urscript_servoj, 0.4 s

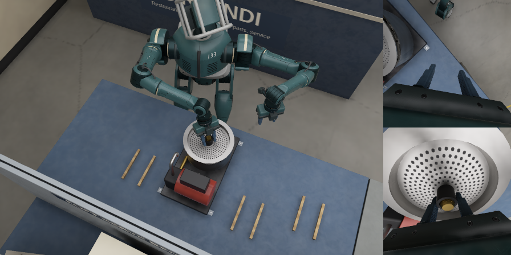R joints 114 4 -106 83 -78 66 -134, 499 88 134, 29 18 -94, -53 85 0, 42. L joints 109 67 -83 105 -75 112 -120, 400 341 203, -2 0 -100, -33 94 0, 55. Torso joints 334. Base. Camera 1179 152 1509, -47 -10 -88, -13 99 -4
servoj([1.9886, 0.0641, -1.8416, 1.4402, -1.3692, 1.1476, -2.3473]) # right
rq_move(158) # right
servoj([1.8946, 1.1745, -1.4402, 1.8278, -1.3139, 1.9587, -2.0873]) # left
rq_move(126) # left
set_torso([0.334])
set_base([0.000, 0.000, 0.0000])

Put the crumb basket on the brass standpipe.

servoj([1.9649, 0.0590, -1.8805, 1.4601, -1.3970, 1.0996, -2.3225]) # right
rq_move(197) # right
set_base([0.000, 0.000, 0.0001])
